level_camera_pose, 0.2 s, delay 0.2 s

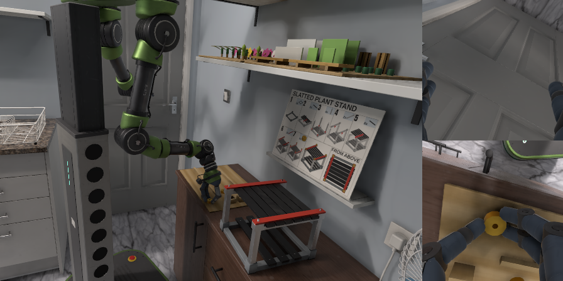R 48 643 1069, 0 100 0, -71 0 71, 16, tips 0 -16 144, 12 16 146, -12 17 146. L -470 361 1947, 1 88 48, -74 33 -59, 126, tips 0 75 145, 12 -74 147, -12 -74 147. Base. Camera 1471, 3 32 95, 100 -8 0
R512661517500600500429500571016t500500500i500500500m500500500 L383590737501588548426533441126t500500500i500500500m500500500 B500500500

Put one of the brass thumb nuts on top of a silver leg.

R519647519500600501429500570000t500515494i500488495m500484494
